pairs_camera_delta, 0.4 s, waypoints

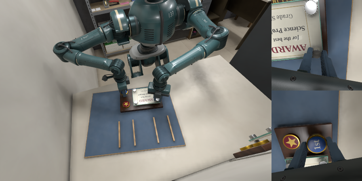R -73 7 762, 8 58 81, -23 -78 58, 45. L 129 49 717, 8 58 81, 97 15 -20, 20. Base. Camera 685, -8 -58 -81

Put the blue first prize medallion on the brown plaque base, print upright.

R: position x=+5 y=-2 z=+1 rotation rx=+0.3 ry=+2.2 rz=+3.0 grip=-10 | L: position x=+0 y=+0 z=+0 rotation rx=+0.0 ry=+0.1 rz=+0.1 grip=-20 | base forward=+0 left=+0 turn_left=+0.0
